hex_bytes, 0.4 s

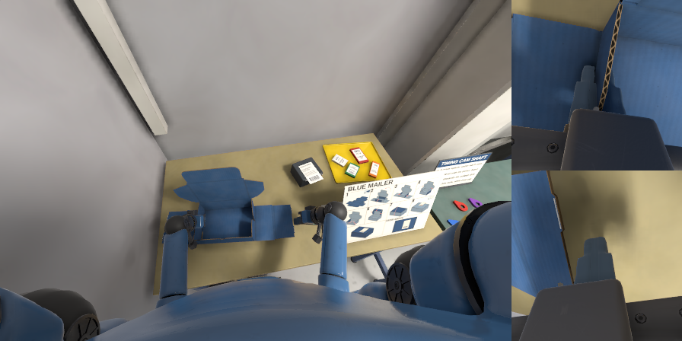R 185 856 303, -44 88 15, 90 43 8, 0. L -249 874 321, 12 89 44, 99 -13 0, 7. Base. Head -6 56. Camera 1759, 0 83 56, 100 0 0

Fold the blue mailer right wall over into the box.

84C5FD7278EA7FA7F4FFF804800801833804811FD7800800800800800
